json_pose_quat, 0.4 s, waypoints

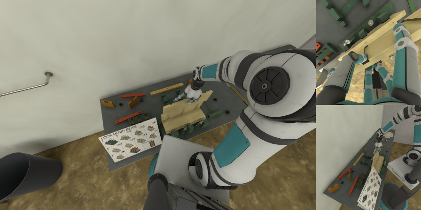R 468 112 307, 1 0 -100, -79 -61 -1, 8, tips 0 -12 146, 90 -29 145, 6 10 146, -6 10 146, -100 -33 140. Base. Camera 6 207 949, 48 14 -86, 29 -96 0
{"arm": {"position": [0.468, 0.112, 0.307], "rotation": [0.003, -0.898, 0.440, -0.004], "gripper": 0.008, "thumb": [0.000, -0.012, 0.146], "index": [0.090, -0.029, 0.145], "middle": [0.006, 0.010, 0.146], "ring": [-0.006, 0.010, 0.146], "little": [-0.100, -0.033, 0.140]}, "base": [0.000, 0.000, 0.000]}

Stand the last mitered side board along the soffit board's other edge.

{"arm": {"position": [0.403, 0.069, 0.257], "rotation": [0.001, -0.898, 0.441, -0.003], "gripper": 0.015, "thumb": [0.000, 0.016, 0.123], "middle": [-0.007, -0.014, 0.126], "ring": [0.007, -0.013, 0.127], "little": [-0.100, -0.032, 0.140]}}
